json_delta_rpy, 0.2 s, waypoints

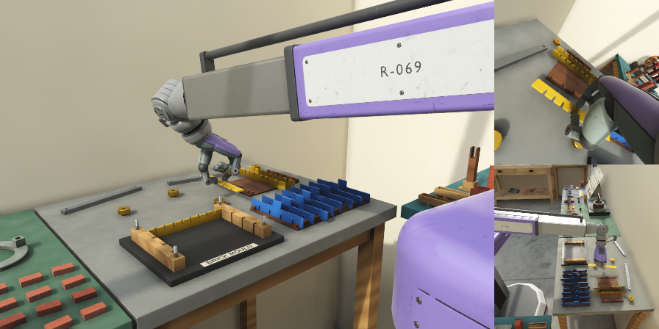R 766 24 31, 0 0 -100, 5 -100 0, 0, tips 18 33 105, 19 61 105, 7 32 73, -8 29 66, -17 31 58. Base. Camera -56 436 337, 83 -49 -27, -51 -86 -1

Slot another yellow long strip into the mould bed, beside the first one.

{"arm": {"position": {"x": 0.1, "y": -0.2, "z": 24.9}, "thumb": {"thumb_x": 0.0, "thumb_y": 3.1, "thumb_z": -2.7}, "index": {"index_x": 0.9, "index_y": -5.5, "index_z": -3.1}, "middle": {"middle_x": -0.1, "middle_y": 0.0, "middle_z": 0.3}, "ring": {"ring_x": -0.1, "ring_y": 0.0, "ring_z": -1.7}, "little": {"little_x": 0.5, "little_y": 0.1, "little_z": 0.8}}, "base": {"forward": -0.2, "left": 0.0, "turn_left": 0.0}}
